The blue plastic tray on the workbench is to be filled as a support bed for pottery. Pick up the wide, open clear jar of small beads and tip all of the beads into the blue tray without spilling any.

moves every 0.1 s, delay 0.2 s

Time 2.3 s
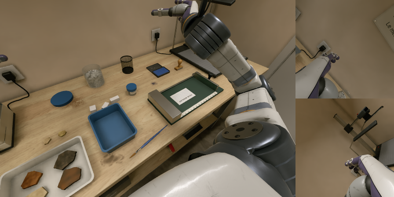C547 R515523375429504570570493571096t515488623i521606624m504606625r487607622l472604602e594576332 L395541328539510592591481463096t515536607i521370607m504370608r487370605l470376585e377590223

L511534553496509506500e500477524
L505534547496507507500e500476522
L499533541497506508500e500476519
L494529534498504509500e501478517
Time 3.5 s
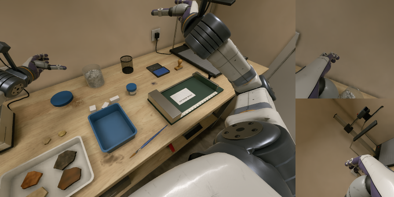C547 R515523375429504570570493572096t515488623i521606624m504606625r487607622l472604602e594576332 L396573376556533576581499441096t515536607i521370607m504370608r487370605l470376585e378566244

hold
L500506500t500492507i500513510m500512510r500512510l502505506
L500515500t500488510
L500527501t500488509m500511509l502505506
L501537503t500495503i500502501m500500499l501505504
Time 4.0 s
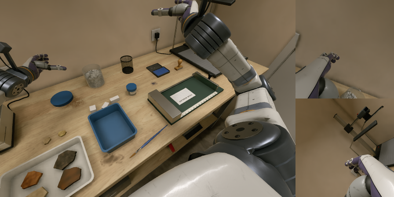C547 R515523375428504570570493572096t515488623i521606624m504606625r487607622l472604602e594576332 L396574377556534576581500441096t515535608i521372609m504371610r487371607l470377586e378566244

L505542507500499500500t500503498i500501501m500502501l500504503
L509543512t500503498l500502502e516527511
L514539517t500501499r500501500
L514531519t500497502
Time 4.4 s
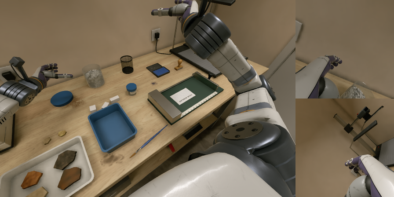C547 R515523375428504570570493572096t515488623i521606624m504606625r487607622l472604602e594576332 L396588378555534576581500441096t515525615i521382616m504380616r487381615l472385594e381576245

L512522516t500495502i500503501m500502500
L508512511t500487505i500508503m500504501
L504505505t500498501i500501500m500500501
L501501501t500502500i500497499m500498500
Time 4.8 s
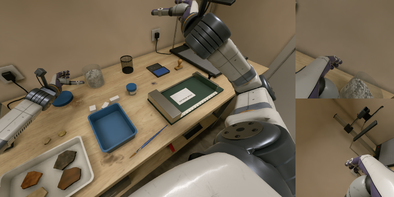C547 R515523375429504570570494572096t515488623i521606624m504606625r487607622l472604602e594576331 L401601385555534576581500441096t515524616i521383618m504383619r487382615l472385594e388583252

hold
hold
L506505509
L513512518
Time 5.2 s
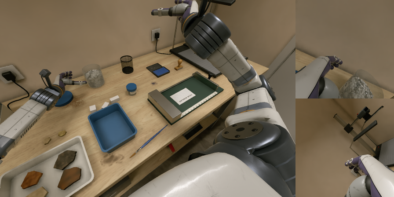C547 R515523375429504570570493572096t515488623i521606624m504606625r487607622l472604602e594576332 L403603386555534576581500442096t515522617i521384618m504383619r487382615l472385594e390584253

L521517528
L524518532
L524517532
L520514527
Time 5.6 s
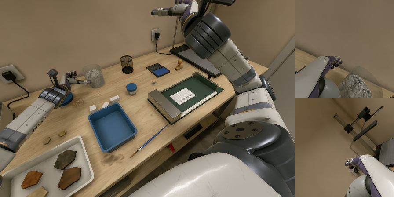C547 R515522375429504570570493572096t515488623i521606624m504606625r487607622l472604602e594576332 L407607393555534576581500441096t515523617i521383618m504382619r487382615l472385594e397586260

L515510520
L509506512
L503502506
hold
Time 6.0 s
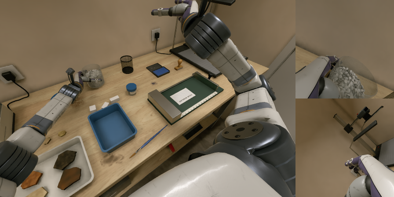C547 R515523375429504570570494571096t515488623i521606624m504606625r487607622l472604602e594576332 L415612403555534576581500441096t515523617i521383618m504382619r487382615l472385594e412583272

hold
Lt500497502i500505504m500505504r500503503l500505504
Lt500495503i500505503m500505503
Lm500506504r500504503l500505504
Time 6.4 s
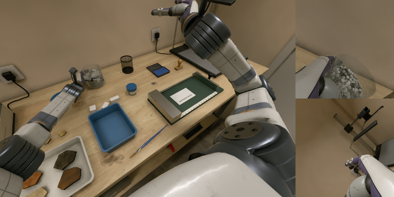C547 R515523375429504570570493572096t515488623i521606624m504606625r487607622l472604602e594576332 L417613406555534576581500441096t515523617i521383618m504382619r487382615l472385594e415582274

Li500501499m500506503r500506503l500504503
Lt500502499m500506503r500506503l500504503
Lt500504497i500498499m500506502r500505503l500507505
Li500497499m500505501r500504502
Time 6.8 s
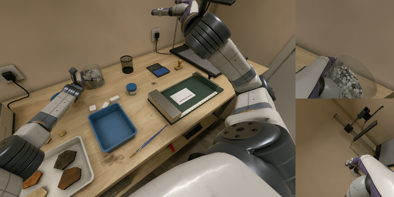C547 R515523375428504570570493572096t515488623i521606624m504606625r487607622l472604602e594576332 L416613406555534576581500442096t515519620i521388620m504388623r487386618l472390599e415582274

Lm500505500r500505501
Lm500506500r500505501
Li500501500m500501500r500502500l500499500
Lt500488505i500507503m500504501
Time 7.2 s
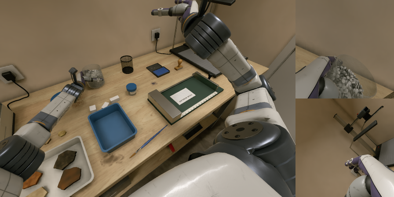C547 R515523375428504570570493572096t515488623i521606624m504606625r487607622l472604602e594576332 L416613406555534576581500442096t515523617i521384619m504396625r488394621l472398603e415582274

Lt501476507i500514504m500507501
Lt501467507i499517505m500510501
Lt502476504m500511501
Lt501476503i500512504m500517500r500504500l500501501
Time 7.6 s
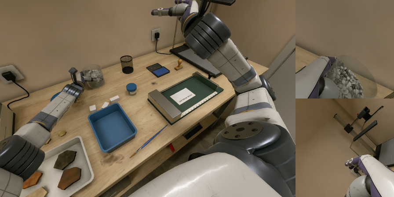C547 R515523375428504570570493572096t515488623i521606624m504606625r487607622l472604602e594576332 L416613406555534576581500442096t514510622i521394622m504397625r488395621l472398604e415582274

Lt501473504i500517506m500523499r500509500l500505502
Lt501470504i500518506m500522499r500509500l500505503
Lt501466503m500516499r500506501
Lt502464504r500507501
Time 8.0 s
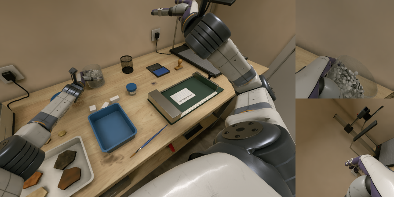C547 R515523375428504570570493572096t515488623i521606624m504606625r487607622l472604602e594576332 L416613406555534576581500442096t514509622i521396623m504400625r488399621l472400605e415582274

hold
hold
hold
hold
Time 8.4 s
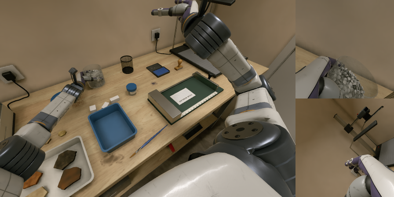C547 R515522375428504570570493572096t515488623i521606624m504606625r487607622l472604602e594576332 L416613406555534576581500442096t514512622i521395624m504402626r487402621l472404606e415582274

Lt501460505i499522505m500517499l500503501
hold
hold
hold
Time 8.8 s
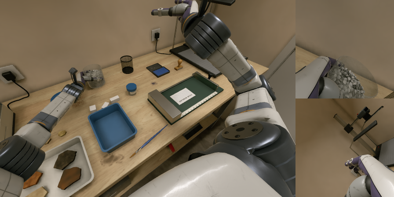C547 R515522375428504570570493572096t515488623i521606624m504606625r487607622l472604602e594576332 L416613406555534576581500442096t514513622i521394624m504402626r487402621l472404607e415582274

hold
hold
hold
hold
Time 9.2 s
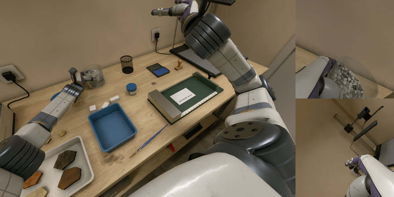C547 R515522375428504570570493572096t515488623i521606624m504606625r487607622l472604602e594576332 L416613406555534576581501442096t514516622i521393624m504403626r487403622l472406607e415582274

hold
hold
L501495500
L501487499
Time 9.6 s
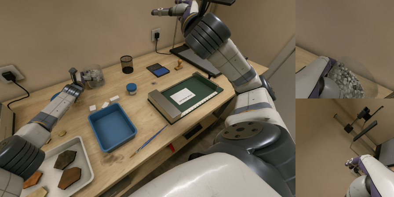C547 R515522375428504570570493572096t515488623i521606624m504606625r487607622l472604602e594576332 L416613406555534576581501442096t514516622i521393624m504403626r487403622l472406607e415582274

L501471497e479489493
L501456494500502500500e472481491
L502447486500506500500e463469488
L503449479498509501500e459458485
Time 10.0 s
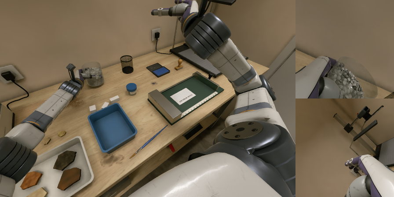C547 R515523375428504570570494572096t515488623i521606624m504606625r487607622l472604602e594576331 L417606405555534576581500442096t512515622i521393624m503403626r487402622l472406607e411581272

L503452472495512505500e458443481
L504460465492513508500e462434478
L504468459491512509500e469436475
L505475456490512510500
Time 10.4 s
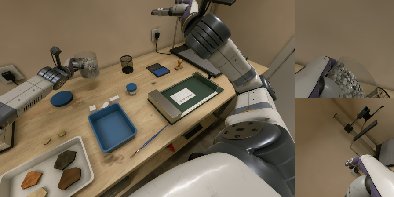C547 R515523375428504570569493572096t515488623i521606624m504606625r487607622l472604602e594576331 L418587396563540567573500431096t512515622i521393624m503403626r487402622l472406607e396565266

L506481454490512512500
L507487454490512513500
L507493454491512513500
L507496454492511513500e486479473
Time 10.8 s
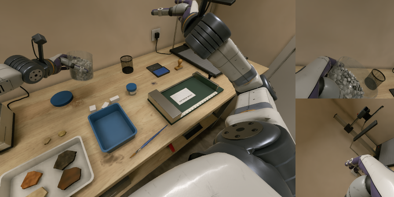C547 R515523375428504570569493572096t515488623i521606624m504606625r487607622l472604602e594575331 L420578377565558549560500420096t513515622i521393624m503403626r487402622l472406607e385543256

L507500454492511514500
L507503454492511514500
L507507455493511514500
L508509456493510515500e494485479
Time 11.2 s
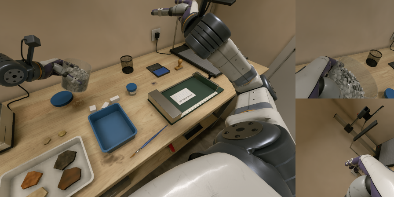C547 R515523375428504570569493572096t515488623i521606624m504606625r487607622l472604602e595575331 L423579360559573534549500413096t513515622i521393624m503403626r487402622l472406607e379534244

L508511457494510516500e496484481
L507513459494510515500e497487484
L507514462495509514500e497491486
L506514467496508513500e499492490
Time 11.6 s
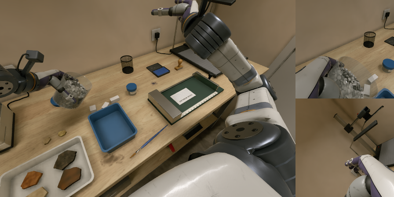C547 R515522375428504570569493572096t515488623i521606624m504606625r487607622l472604602e595575331 L425583341546587518536501407096t513515622i521393624m503403626r487402622l472406607e376528235

L504511477497506510500
L503506486498504507500
L502502493
L501500497499501501500
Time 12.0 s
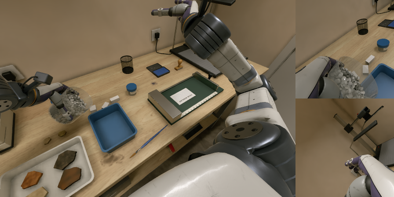C547 R515523375428504570570493572096t515488623i521606624m504606625r487607622l472604602e594575331 L427590326530595508524501403096t513515622i521393624m503403626r487402622l472406607e375526230

hold
L500498500
hold
hold
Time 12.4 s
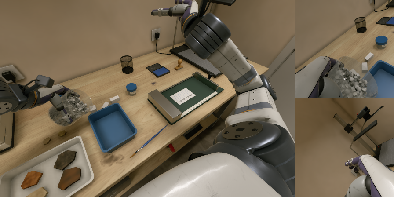C547 R515523375428504570570493572096t515488623i521606624m504606625r487607622l472604602e594575331 L428591325529596507523500403096t514515622i521393624m503403626r487403622l472406607e375525230

hold
hold
hold
hold
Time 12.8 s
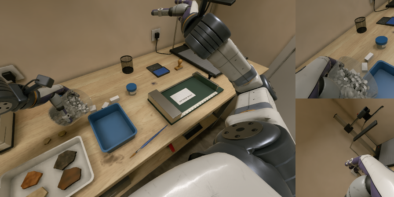C547 R515523375428504570570493572096t515488623i521606624m504606625r487607622l472604602e594575331 L427591325529596507523500403096t514516622i521393624m503403626r487403622l472406607e375525230

L500498500500500501500
hold
hold
hold
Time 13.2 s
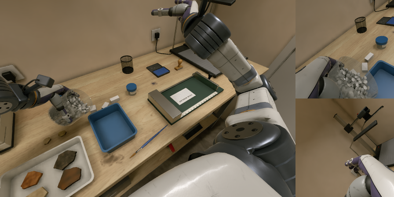C547 R515523375428504570570493572096t515488623i521606624m504606625r487607622l472604602e594575331 L427591325528596507523500403096t514516622i521393624m503403626r487403622l472406607e375525230

hold
hold
hold
hold
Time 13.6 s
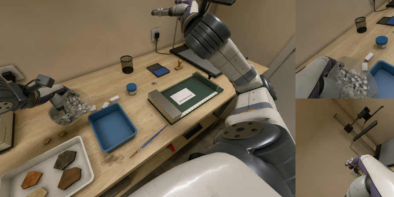C547 R515523375428504570570493572096t515488623i521606624m504606625r487607622l472604602e594575331 L427591325528596507523500403096t514516622i521393624m503403626r487403622l472406607e375525230

hold
hold
hold
hold
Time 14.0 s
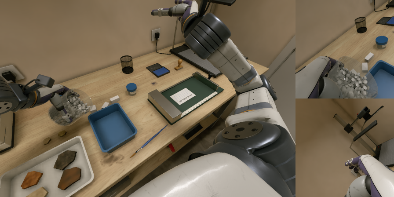C547 R515523375428504570570493572096t515488623i521606624m504606625r487607622l472604602e594575331 L427591325528596507523500403096t514516622i521393624m503403626r487403622l472406607e375525230

hold
hold
hold
hold
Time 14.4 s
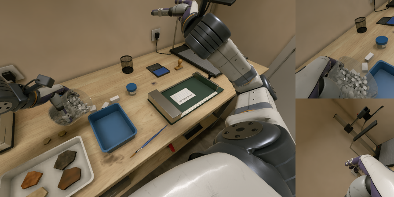C547 R515523375428504570570493572096t515488623i521606624m504606625r487607622l472604602e594575331 L427591325528596507523500403096t514516622i521393624m503403626r487403622l472406607e375525230

hold
hold
hold
hold
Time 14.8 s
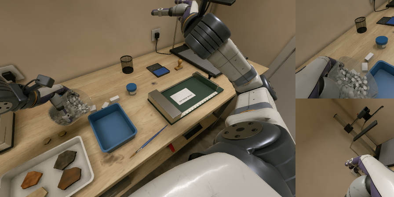C547 R515523375428504570570493572096t515488623i521606624m504606625r487607622l472604602e594575331 L427591325528596507523500403096t514516622i521393624m503403626r487403622l472406607e375525230

hold
hold
hold
hold
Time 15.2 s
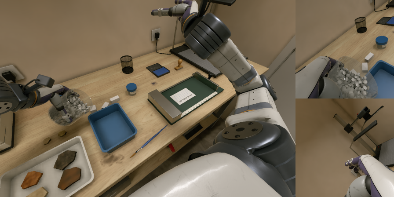C547 R515523375428504570570493572096t515488623i521606624m504606625r487607622l472604602e594575331 L427591325528596507523500403096t514516622i521393624m503403626r487403622l472406607e375525230

hold
hold
hold
hold
